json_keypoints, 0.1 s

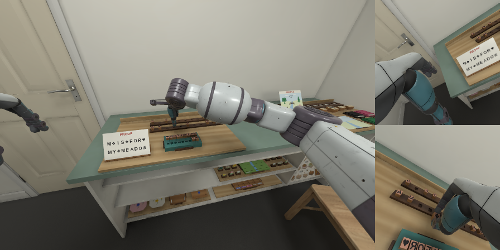R 869 -116 907, 14 -1 -99, 98 -16 14, 6, tips 21 39 153, 24 74 155, 9 55 78. L 637 333 1045, 0 0 -100, -100 0 0, 119, tips 22 14 152, 30 -130 154, 6 -130 154. Base. Head -16 31. Camera 264 -24 1252, 82 -23 -52, -27 -96 0
{"right": {"points": [851.8, -113.9, 1026.1, 856.2, -113.6, 905.5, 881.1, -117.6, 909.1], "thumb": [21.2, 39.1, 152.7], "index": [23.8, 74.5, 154.6], "middle": [9.1, 55.5, 78.3]}, "left": {"points": [636.6, 333.2, 1165.0, 567.0, 332.9, 1045.1, 706.0, 332.9, 1045.0], "thumb": [21.5, 13.7, 151.9], "index": [29.9, -129.7, 153.6], "middle": [5.8, -130.1, 154.5]}, "base": [0.0, 0.0, 0.000], "head": [-0.272, 0.546]}

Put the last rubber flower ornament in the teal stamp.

{"right": {"points": [805.2, -139.4, 1023.0, 811.9, -139.5, 902.7, 831.5, -142.7, 905.5], "thumb": [22.1, 48.6, 150.2], "index": [24.7, 65.5, 152.0], "middle": [9.1, 55.6, 78.0]}, "left": {"points": [636.6, 333.0, 1165.3, 567.1, 332.9, 1045.3, 706.1, 333.0, 1045.3]}, "base": [0.0, -0.1, 0.000], "head": [-0.270, 0.546]}
